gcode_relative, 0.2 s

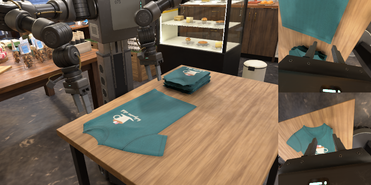R 499 -439 85, 24 6 -97, -94 -24 -24, 51. L 421 -50 85, 19 6 -98, -95 -25 -20, 49. Camera 1255 -646 509, -77 46 -44, 54 84 -6

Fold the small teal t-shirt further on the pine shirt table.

T1 G91 G1 X17.9 Y3.4 Z4.9 A-0.6 B2.4 C-0.3 S51.1
T2 G91 G1 X17.3 Y3.5 Z4.3 A-0.9 B1.9 C-0.9 S48.9
